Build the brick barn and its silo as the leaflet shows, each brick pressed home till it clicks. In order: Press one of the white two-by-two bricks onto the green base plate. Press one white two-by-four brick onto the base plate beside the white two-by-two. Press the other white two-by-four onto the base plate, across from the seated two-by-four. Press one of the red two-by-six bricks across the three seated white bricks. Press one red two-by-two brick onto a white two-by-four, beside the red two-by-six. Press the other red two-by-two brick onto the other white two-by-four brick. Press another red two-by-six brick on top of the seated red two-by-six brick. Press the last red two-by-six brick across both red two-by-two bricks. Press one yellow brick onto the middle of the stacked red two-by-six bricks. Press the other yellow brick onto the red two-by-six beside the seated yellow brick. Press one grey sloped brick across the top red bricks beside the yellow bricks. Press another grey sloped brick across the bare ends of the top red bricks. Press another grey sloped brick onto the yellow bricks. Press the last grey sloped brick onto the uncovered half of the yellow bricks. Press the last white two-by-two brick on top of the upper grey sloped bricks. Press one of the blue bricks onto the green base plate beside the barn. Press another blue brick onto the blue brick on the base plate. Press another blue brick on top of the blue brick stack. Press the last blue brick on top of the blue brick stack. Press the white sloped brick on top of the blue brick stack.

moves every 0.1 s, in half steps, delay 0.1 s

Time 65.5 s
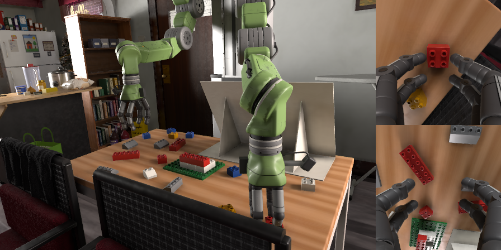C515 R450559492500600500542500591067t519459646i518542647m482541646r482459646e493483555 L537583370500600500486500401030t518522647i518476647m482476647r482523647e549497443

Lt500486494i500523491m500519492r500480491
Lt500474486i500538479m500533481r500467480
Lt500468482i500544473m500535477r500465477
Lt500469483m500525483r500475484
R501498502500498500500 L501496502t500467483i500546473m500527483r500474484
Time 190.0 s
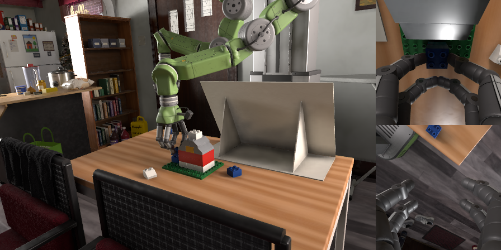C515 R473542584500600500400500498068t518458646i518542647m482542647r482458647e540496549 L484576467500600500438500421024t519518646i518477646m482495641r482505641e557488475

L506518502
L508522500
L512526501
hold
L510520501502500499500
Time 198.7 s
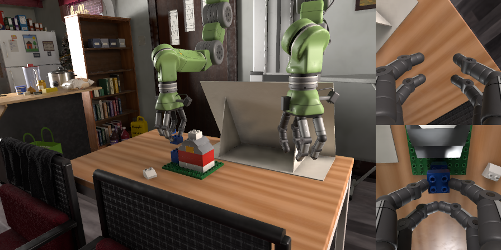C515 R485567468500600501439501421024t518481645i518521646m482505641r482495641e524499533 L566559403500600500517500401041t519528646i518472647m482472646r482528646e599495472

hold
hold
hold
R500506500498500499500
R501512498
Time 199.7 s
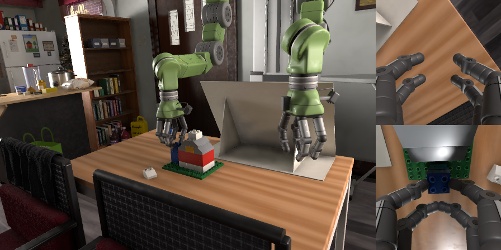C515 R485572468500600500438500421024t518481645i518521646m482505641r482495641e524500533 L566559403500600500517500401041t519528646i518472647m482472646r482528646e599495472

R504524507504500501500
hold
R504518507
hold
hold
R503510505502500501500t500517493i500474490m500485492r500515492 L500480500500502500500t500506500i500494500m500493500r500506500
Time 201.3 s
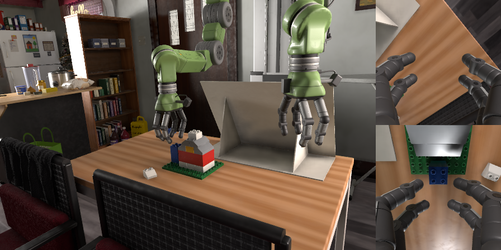C515 R484564468500600500443500418043t518471646i518530647m482524645r482476645e524500534 L566549403500600500513500401067t519541646i518459647m482458646r482541647e599492472

R484472504500480500500m500503501r500497501
R491488504i500499500
R498496501
Rm500501500r500499500
hold
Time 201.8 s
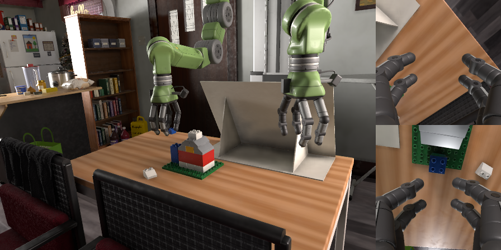C515 R481559468500600500453500412040t519472647i518528647m482528647r482472647e523498533 L566549403500600500513500401067t519541646i518459647m482458646r482541647e599492472

B501499499
B505493493
B512481481
B520468468
B526458458
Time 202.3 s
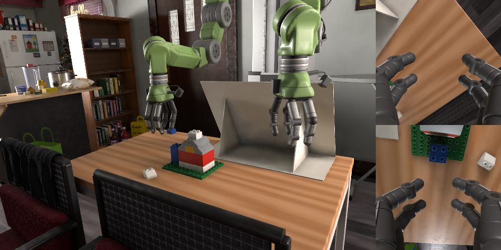C515 R474559473499600500450500414040t519472647i518528647m482528647r482472647e519498535 L557550404499600501510501400067t519541646i518459647m482458646r482541647e594492473

B529453452
B529453452
B526459458
B520468467
B512480479
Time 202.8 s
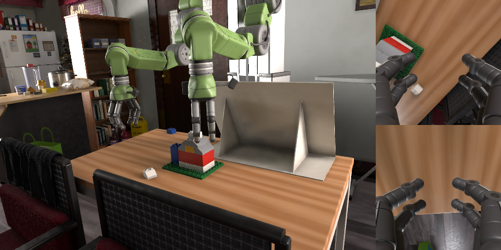C515 R435560504501600499435500424040t519472647i518528647m482528647r482472647e492499558 L504549422501600500492500400067t519541646i518459647m482458646r482541647e553492482

hold
hold
hold
hold
hold
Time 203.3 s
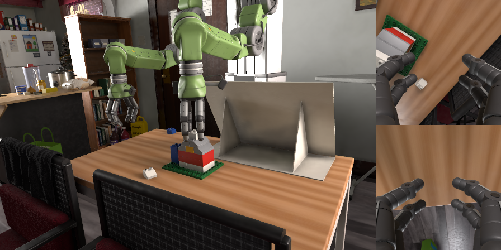C515 R436559505499600500434500425040t519472647i518528647m482528647r482472647e491499560 L504549422500600500491500400067t519541646i518459647m482458646r482541647e551492483

hold
hold
hold
hold
hold
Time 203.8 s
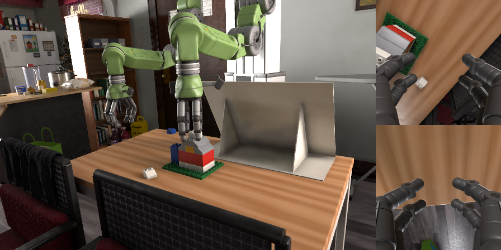C515 R434559506500600500434500425040t519472647i518528647m482528647r482472647e490498560 L502549423500600500491500400067t519541646i518459647m482458646r482541647e550492483

R496488515500504500500 L489500516
R484474535500510500500 L472500534
R473458561500516500500 L453502558500502500500
R465446584500522500500 L439506579
R458442600500528500500 L434516596500504500500
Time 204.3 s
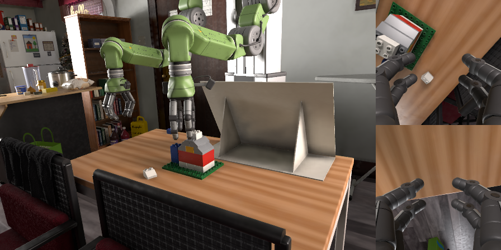C515 R430553515500600500428500431040t519472647i518528647m482528647r482472647e491498562 L495550431500600500490500401067t519542646i518459647m482458646r482541647e551492484

R456444608500530500500 L438524605500508500500
R452454613502532499500 L456528616502516501500
R451470617502532499500 L475526624501524502500
R464492625502534501500 L488524627501528502500
R481508630502534501500 L494520629502528501500
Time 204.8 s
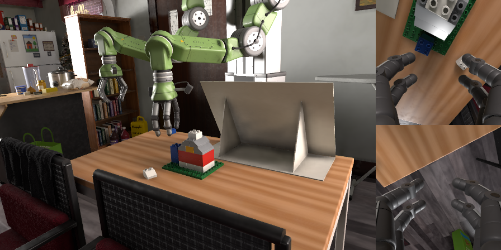C515 R417541545500600499411499454040t519472647i518528647m482528647r482472647e489496568 L482556461501600499476499403067t519542646i518459647m482458646r482541647e553493488

R503518632502534501500 L498520628502528501500
R520522630502532501500 L500520629504530501500
R536524626502532501500 L501518627504528501500
R543524624502530499500 L499518626502524501500
R550526619502530499500 L496518628502522501500
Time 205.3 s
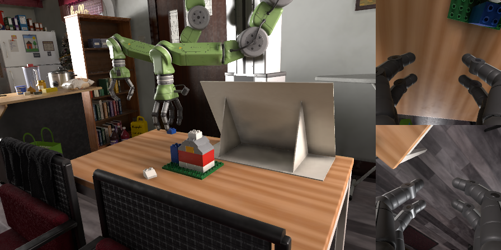C515 R421547583500600499401500486040t519472647i518528647m482528647r482472647e497499576 L480562499500600499450499413067t519542646i518459647m482458646r482541647e556493489

R553526618504530499500 L494516629502520501500
R560526614502532501500 L492516628504516501500
R570526606502536501500 L491516630504512501500
R589524576502542499500 L491516632502508499500
R609522542502548499500 L489516632502504499500
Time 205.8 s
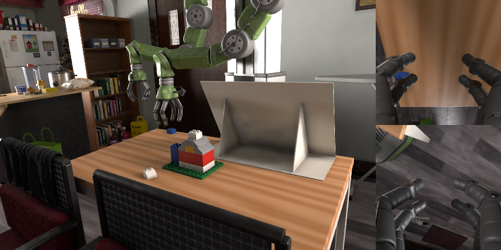C515 R436553609499600499401499514040t519472647i518528647m482528647r482472647e504500576 L478566531500600499440499420067t519542646i518459647m482458646r482541647e547494493

R615520511502548499500 L489522623502504501500
R611520489502544499500 L489530607
R585518484502534499500 L495534573
R557514489501524498500 L497534541
R529508493500512500500 L498522516
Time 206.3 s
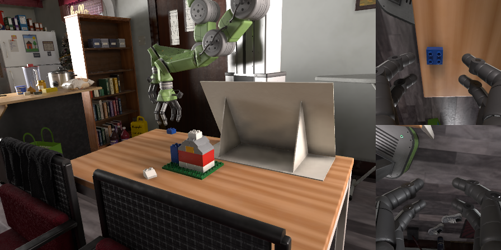C515 R463559611500600500414500552040t519472647i518528647m482528647r482472647e522499562 L475575558500600499438499422067t519542646i518459647m482458646r482541647e531491510

R511502497500504500500
hold
L503500497502500501500
hold
hold
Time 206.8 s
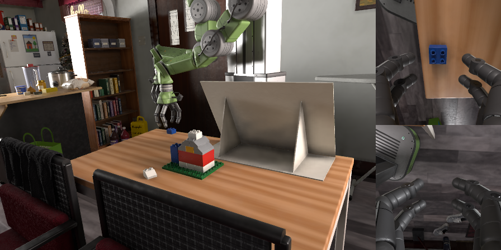C515 R464559611500600500415500553040t519472647i518528647m482528647r482472647e523498561 L475576559500600500438500422067t519542646i518459647m482458646r482541647e531491511

L497506503t500497500i500503500m500503500r500497500
L492514506500498500500t500492500i500508500m500508500r500492500
L494522507t500488500i500512500m500512500r500488500
L497528503t500488500i500512500m500512500r500488500
L499528502t500488500i500512500m500512500r500488500
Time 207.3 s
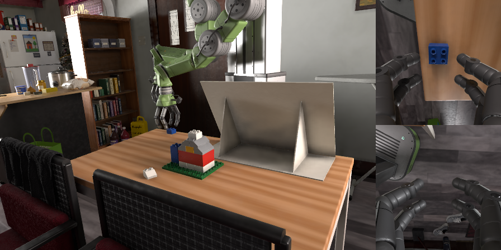C515 R464559611500600500415500553040t519472647i518528647m482528647r482472647e523498561 L473580560500600500438500421048t519532646i518467647m482467647r482533647e528491512

L501522498t500488500i500512500m500512500r500488500
L501512498t500489500i500512500m500512500r500488500
L502504499t500497499i500505498m500505498r500495498
Lt500487494i500523491m500519492r500481492
Lt499475487i500538479m500532482r500468481
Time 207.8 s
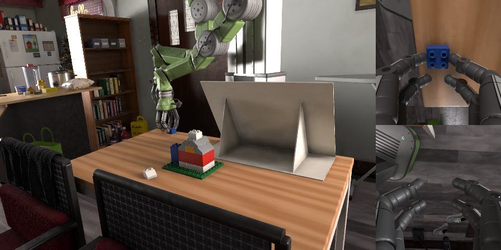C515 R464559611500600500415500553040t519472647i518528647m482528647r482472647e523498561 L473584560500600500438500421027t519521647i518477647m482483645r482517645e527491514

Lt499469483i500544473m500535478r500465477
Li500543474m500524484r500476484
L502496499t500467483i500546473m500526484r500474484
L501480496t501468483
L501460488
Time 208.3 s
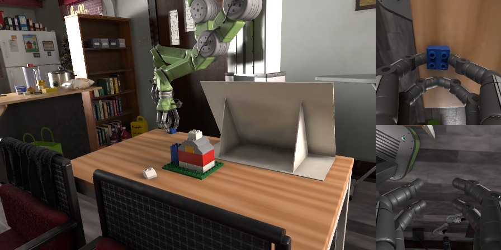C515 R464559611500600500415500553040t519472647i518528647m482528647r482472647e523498561 L473582560500600500439500421024t518519645i518479646m482495640r482505640e528491513

L504450455500502500500
L508450417500504500500e547518440
L510460387500504500500
L512470373500506500500
L511474368
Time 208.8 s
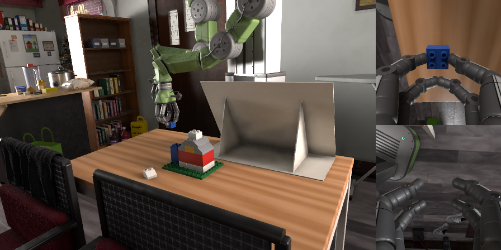C515 R464559611500600500415500553040t519472647i518528647m482528647r482472647e523499561 L475572541499600501437500423024t519519645i518479646m482495640r482505640e537494501

L511472368498502499500
R500500500 L511470370
L512470373
L514472371498498499500
L516474372498496499500
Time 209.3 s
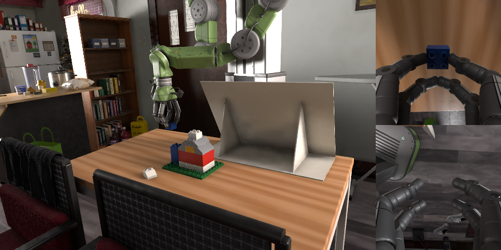C515 R464559611500600500415500553040t519472647i518528647m482528647r482472647e523499561 L478563503500600501436501423024t519519645i518479646m482495640r482505640e554494489

L518476374496496499500
L522482375496496499500
L521494384498496499500
L520506398498496499500
L515522429
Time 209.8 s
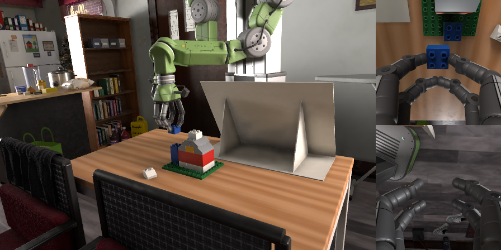C515 R464559610500600500415500553040t519472647i518528647m482528647r482472647e523499561 L484560472500600502439501421024t519519645i518479646m482495640r482505640e558494490

L508532463
L502524486
L501508496498498501500
hold
hold
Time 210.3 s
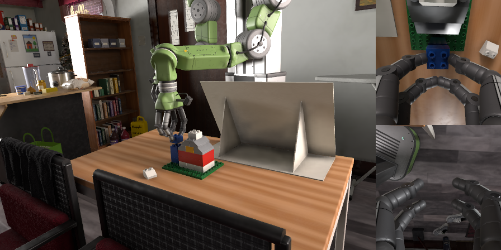C515 R464559610500600500415500553040t519472647i518528647m482528647r482472647e523499561 L485565467500600500439500420024t519519645i518479646m482495640r482505640e558495490

L501506502500502500500
L499512504
L499510502
L502508501
L502512501
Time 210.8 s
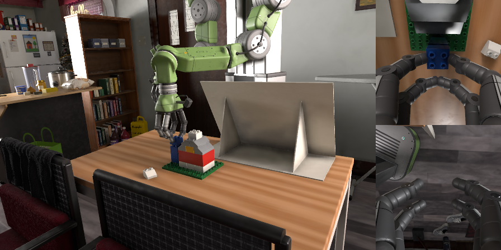C515 R464559610500600500415500553040t519472647i518528647m482528647r482472647e523499561 L485567467500600500439500421024t519519645i518479646m482495640r482505640e558495490

L504518501
L506518502
L506520502502500501500
L506518502
hold
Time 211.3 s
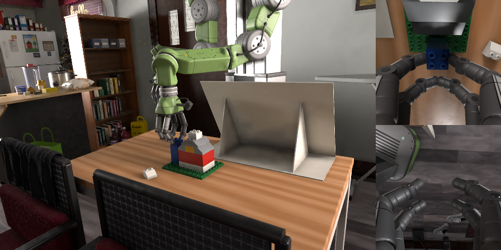C515 R464559611500600500415500553040t519472647i518528647m482528647r482472647e523499561 L485568467499600500439500421024t519519645i518478646m482495640r482505640e558496490

L506516502502500499500
hold
hold
L504510501t500475489i500537482m500521488r500479488
L502504501500500500500t500491497i500514496m500508496r500492496
L502502501t500501500i500500501m500499500r500501500
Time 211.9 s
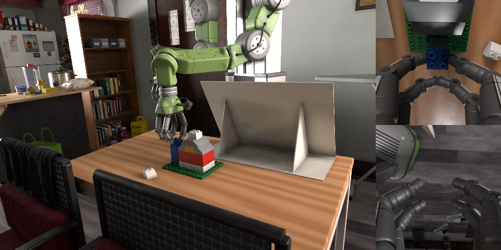C515 R464559611500600500415500553040t519472647i518528647m482528647r482472647e523499561 L485568467500600500439500421025t519519645i518478646m482495641r482505641e557496490

L502500501t500501500i500499500
L500498500t500501500i500499500m500499500r500501500
L500494500t500501500i500499500m500499500r500501500
L502478501t500505500i500495500m500492501r500508501
L497460495t500514501i500488500m500480504r500520504
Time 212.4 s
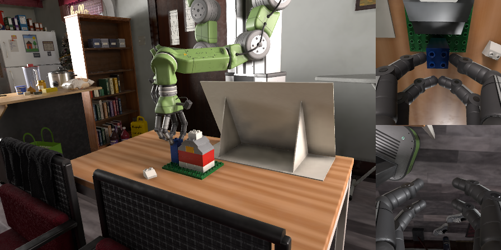C515 R464559610500600500415500553040t519472647i518528647m482528647r482472647e523499561 L485566467500600500439500421033t519523646i518475646m482491642r482509642e558495490

L477452477500510500500t500517501i500484500m500474505r500527505
L454456456500520500500t499515500i500486500m500475503r500525503
L432490438500528500500t499507500i500493500m500484501r500517501
L423528425500534500500m500491500
L435558428500532500500
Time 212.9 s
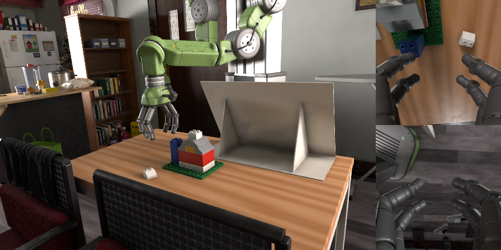C515 R464559611500600500415500553040t519472647i518528647m482528647r482472647e523499561 L473560457500600500427500432067t518541646i518459647m482461646r482539646e547494486

L456572440499528502500
L480566466498518501500
L495550486498508501500
L502528499
hold
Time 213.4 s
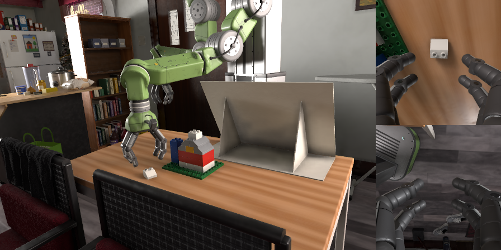C515 R464559610500600500415500553040t519472647i518528647m482528647r482472647e523499561 L465576446501600501416501446067t518541647i518459647m482459646r482541646e532495478

hold
hold
hold
hold
L502506499t500494500i500506500m500506500r500494500
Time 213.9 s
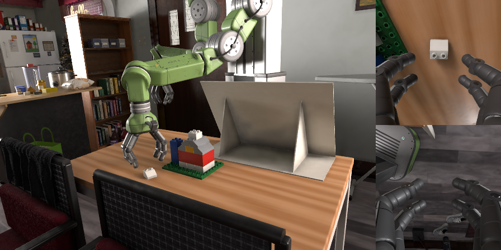C515 R464559610500600500415500553040t519472647i518528647m482528647r482472647e523499561 L465576446500600500416500446067t518541647i518459647m482459646r482541646e533495478

L502516499t500489500i500511500m500511500r500489500
L502524499t500488500i500512500m500512500r500488500
L500528500t500488500i500512500m500512500r500488500
L502526501t500488500i500512500m500512500r500489500
L500518500t500488500i500512500m500512500r500489500
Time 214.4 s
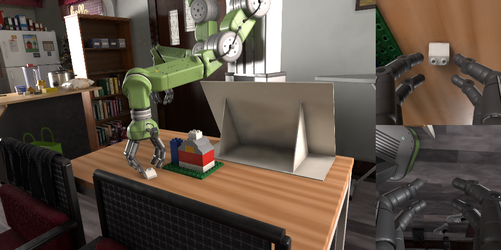C515 R464559610500600500415500553040t519472647i518528647m482528647r482472647e523499561 L465582445500600500416501446037t518526647i518473647m482473646r482527646e531496477

L502510501t500495500i500511500m500510500r500489500
Lt500501500i500500499m500505500r500496500
L504506501i500500499m500504500r500496500
Lt500484495i500519493m500516494r500485494
Lt500471487i500536483m500531482r500469483
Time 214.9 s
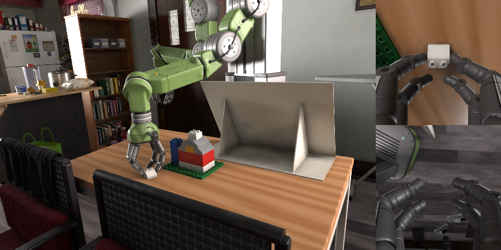C515 R464559610500600500415500553040t519472647i518528647m482528647r482472647e523499561 L465584445500600500416500446027t518521647i518478646m482488645r482513645e530496477

Lt500464480i500546472m500538473r500462473
L504496501t500466481i500547472m500529479r500470479
L503478503500498500500m500529480
L503458503499492502500
L507444504500470500500
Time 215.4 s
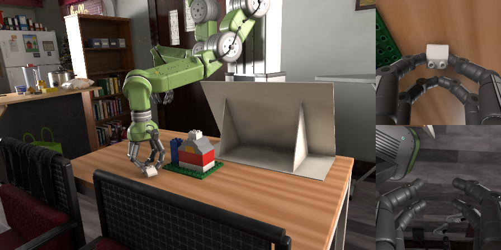C515 R464559610500600500415500553040t519472647i518528647m482528647r482472647e523499561 L465581445500600500417500445024t518518646i518478646m482496641r482505641e531496477

L515440506500448500500
L518446509500434500500
L520458512500426500500
L520464512502422501500
L520468512502422499500
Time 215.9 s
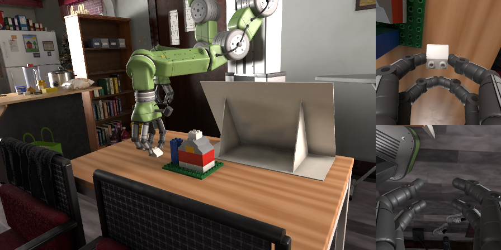C515 R464559610500600500415500553040t519472647i518528647m482528647r482472647e523499561 L470567448499600500464499407024t518518646i518478646m482496641r482505641e539494481

L520472512501422498500e516496509
L518474509500422500500e518500509
L518476511500422500500
L518478511501422498500
L516480511502422499500
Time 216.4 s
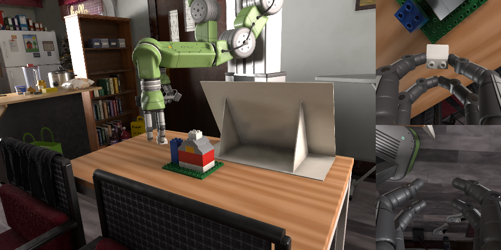C515 R464559610500600500415500553040t519472647i518528647m482528647r482472647e523499561 L474560451500600499529500404024t518518646i518478646m482496641r482505641e543493483

L516482511502422501500
L516484511500422500500
L516486511500422500500
L518488511500422500500
L520490512500422500500
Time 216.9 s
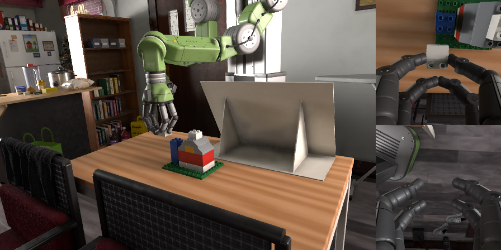C515 R464559610500600500415500553040t519472647i518528647m482528647r482472647e523499561 L478556454500600500589500454024t518518646i518478646m482496641r482505641e548490486

L522490512500422500500
L523490515500422500500
L527492516502422501500
L529494516502422501500
L531496515500422500500
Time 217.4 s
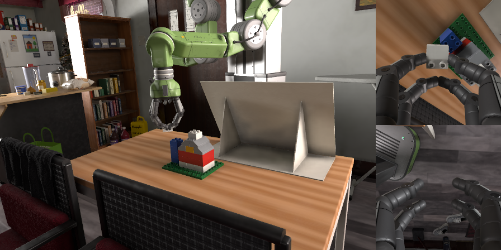C515 R464559610500600500415500553040t519472647i518528647m482528647r482472647e523499561 L484554457500600500598500518024t518518646i518478646m482496641r482505641e554487488

L533500515500424500500
L533508515500428500500
L529518514501436498500
Re500498500 L520528512500456500500e517508507
L511532505500476500500
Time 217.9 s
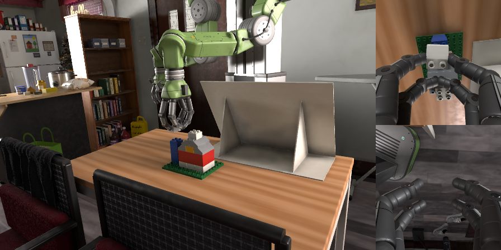C515 R464559610500600500415500553040t519472647i518528647m482528647r482472647e523499561 L492556461500600500567500574024t518518646i518478646m482496641r482505641e561484492

L504522501500490500500
L502508501500496500500
hold
hold
L501506502500500500500
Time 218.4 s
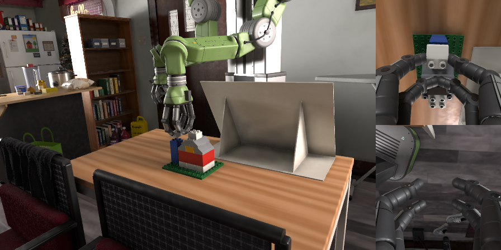C515 R464559610500600500415500553040t519472647i518528647m482528647r482472647e523498561 L492560462500600500561500579024t518518646i518478646m482496641r482505641e562486492

L501512502500498500500
L502510501
L502508501
L502512501
L502518501501500498500
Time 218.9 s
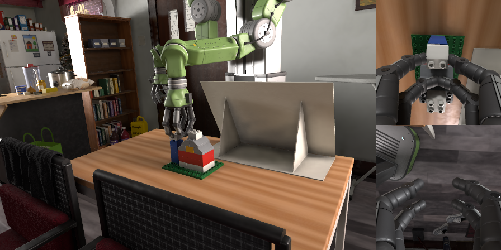C515 R464559610500600500415500553040t519472647i518528647m482528647r482472647e523498561 L493562462500600500560500580024t518518646i518478646m482496641r482505641e562487492

L504518501
L506520502499500498500
hold
L506516502
L506516502501500496500
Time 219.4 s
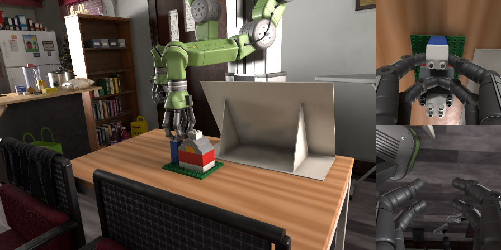C515 R464559611500600500415500553040t519472647i518528647m482528647r482472647e523498561 L493564462500600499560501580024t518518646i518478646m482496641r482505641e562487492

hold
Lt501474488i500538482m500523486r500477486
L504510501501500498500t500491497i500514496m500508496r500492496
L502504501t500501500i500500501m500500501r500500501
L502502501501500498500t500501500i500499500m500499500r500501500
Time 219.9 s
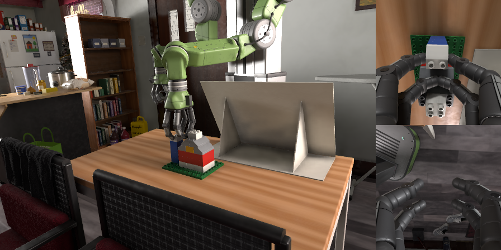C515 R464559611500600500415500553040t519472647i518528647m482528647r482472647e523498561 L493564462499600500560501580026t518519646i518477646m482495642r482506642e562487492

L502500501t500501500i500499500m500499500r500501500
L502498501500500500500t500502500i500499500m500499499r500501499
L502494501t500505500i500496500m500492501r500508501
L500478500t500512500i500488500m500480503r500519503
L500458500500502500500t500516500i500484500m500474504r500525504
